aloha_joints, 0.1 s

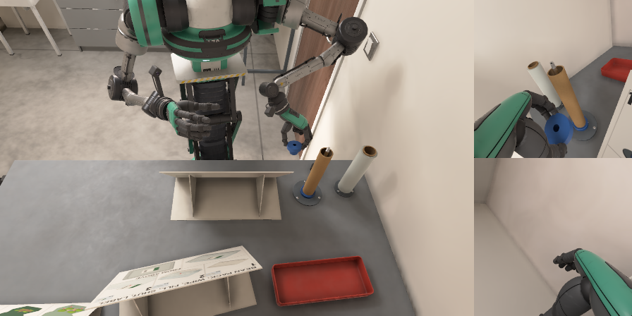R joints -3 26 -10 131 -123 11 -130, 449 -79 488, 36 93 11, 84 -37 39, 96, tips 15 -12 123, 21 106 124, 4 106 125, -13 107 122, -28 104 102. L joints 80 55 -109 130 31 -102 147, 393 231 222, 27 0 -96, -45 -88 -13, 45, tips 15 -17 124, 25 -77 126, 7 -76 126, -10 -43 56, -22 -42 50. Torso joints 454. Base. Camera 956 -162 987, -57 18 -80, 25 97 4
[1.400, 0.963, -1.903, 2.268, 0.548, -1.788, 2.570, 0.46, 0.015, -0.017, 0.124, 0.025, -0.077, 0.126, 0.007, -0.076, 0.126, -0.010, -0.043, 0.056, -0.022, -0.042, 0.050, -0.052, 0.458, -0.167, 2.281, -2.155, 0.200, -2.272, 1.00, 0.015, -0.012, 0.123, 0.021, 0.106, 0.124, 0.004, 0.106, 0.125, -0.013, 0.107, 0.122, -0.028, 0.104, 0.102, 0.454, 0.000, 0.000, 0.000]

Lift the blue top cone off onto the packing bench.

[1.315, 0.925, -1.927, 2.124, 0.579, -1.690, 2.536, 0.31, 0.019, -0.063, 0.106, 0.021, -0.051, 0.119, 0.005, -0.052, 0.117, -0.010, -0.042, 0.056, -0.022, -0.043, 0.050, -0.051, 0.459, -0.168, 2.280, -2.154, 0.198, -2.272, 1.00, 0.015, -0.012, 0.123, 0.021, 0.106, 0.124, 0.004, 0.106, 0.125, -0.013, 0.107, 0.122, -0.028, 0.104, 0.102, 0.455, 0.000, 0.000, 0.000]
